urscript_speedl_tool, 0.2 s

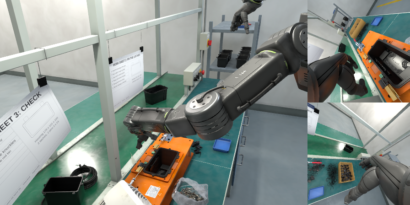R 370 157 1079, 0 100 0, -36 0 93, 81, tips 13 -10 103, 18 89 104, 3 90 105, -11 90 102, -24 88 86. L -63 552 807, -24 97 10, -41 0 -91, 20, tips 14 -17 91, 14 -62 91, 5 -37 62, -8 -34 55, -18 -33 50. Camera 1502, -1 41 91, 100 3 0

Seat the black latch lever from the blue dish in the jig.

halt
